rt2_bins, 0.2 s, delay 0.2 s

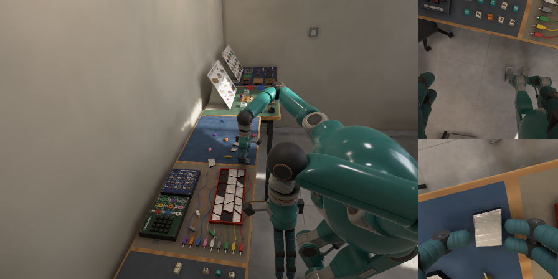R 401 -300 12, -1 1 -100, 34 94 1, 36, tips 0 -27 129, 12 26 131, -12 26 131. L 368 378 266, 0 0 -100, 0 -100 0, 126, tips 0 75 145, 12 -74 147, -12 -74 147. Base. Camera 468 758 786, 9 -85 -52, -100 -5 -8

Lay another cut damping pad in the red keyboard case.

0 128 128 128 128 128 128 184 128 130 128 128 127 128 128 126 128 128 128 128 128 128 128 0 128 128 128 128 128 128 128 128 128 128 128 128
